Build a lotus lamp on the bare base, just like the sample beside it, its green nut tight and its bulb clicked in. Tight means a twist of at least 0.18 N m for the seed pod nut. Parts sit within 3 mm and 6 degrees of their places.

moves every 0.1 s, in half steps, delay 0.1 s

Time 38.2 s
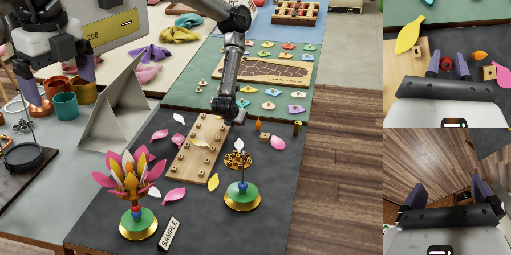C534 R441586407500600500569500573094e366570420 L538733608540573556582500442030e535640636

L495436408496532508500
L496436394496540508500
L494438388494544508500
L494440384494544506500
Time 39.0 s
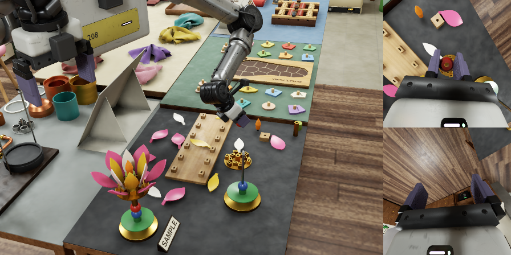C534 R440586407500600500569500573094e366570420 L536707561557579521534500406030e544639619

L494446382498544498500
L492448382498544496500
L492450382498544494500
L492452380498544492500
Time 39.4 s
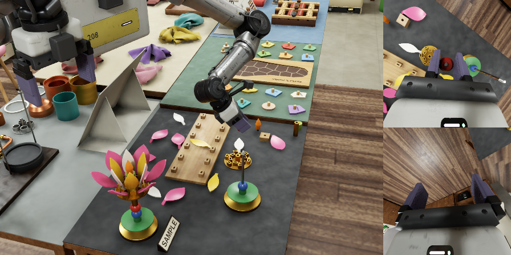C534 R440586407500600500569500573094e366570420 L535695535563578500501499400030e547639602

L492456382498542490500
L492462388500540490500
L493474404500530492500
L495488422498520494500
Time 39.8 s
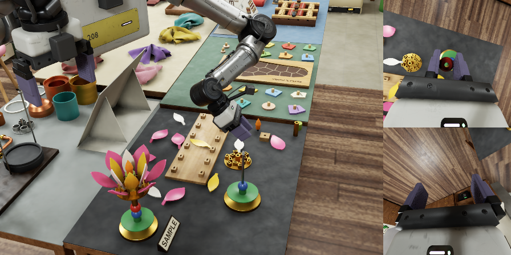C534 R441586407500600500569500573094e366570420 L533687511565573482473500404030e548637585

L496510454
L497528480500504500500
L498524496500502500500
hold
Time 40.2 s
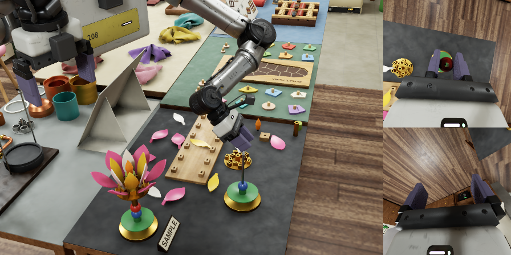C534 R440586407500600500569500573094e366570420 L533691504566572478468500405030e547638580

hold
hold
L500502500
L500504500
L500506502
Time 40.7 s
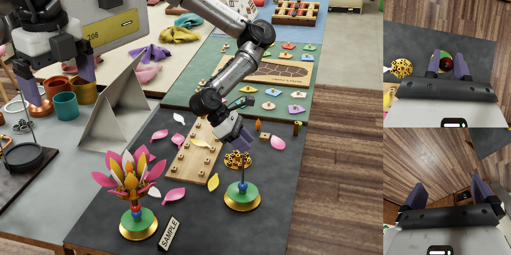C534 R440586407500600500569500573094e366570420 L533691504566572478468500405030e547638580

L500508502
L502510500
L500512500
L500512500
